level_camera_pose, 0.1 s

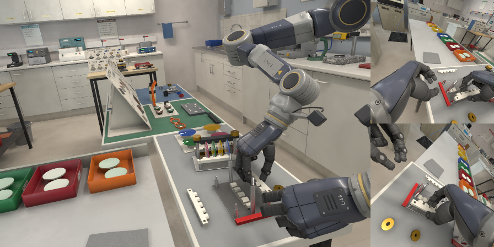R 143 356 533, 1 100 -1, -98 0 -21, 15, tips 15 30 125, 24 59 126, 7 60 125, -10 43 56, -22 42 51. L 147 311 387, -20 65 74, 97 0 26, 18, tips 15 -30 125, 24 -63 125, 6 -63 125, -10 -40 66, -22 -39 60. Base. Camera 1274, -3 35 94, 100 8 0
R536589383501600499402500479015t500500500i500500500m500500500r500500500l500500500 L537578347480565574597500526018t500500500i500500500m500500500r500500500l500500500 B500500500

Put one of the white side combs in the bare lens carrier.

R536589383501600498402501479000t502518494i498489496m500493497r500499500 Lt500500499
